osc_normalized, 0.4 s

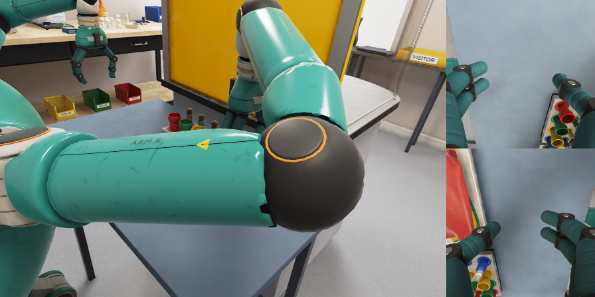R 424 -308 190, -1 0 -100, -100 2 1, 49, tips 0 -34 145, 12 33 147, -12 33 147. L 422 297 189, 0 -1 -100, 100 0 0, 79, tips 0 49 145, 12 -48 146, -12 -48 146. Base. Camera 36 -594 470, 65 57 -50, 69 -72 7

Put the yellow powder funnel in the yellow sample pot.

done
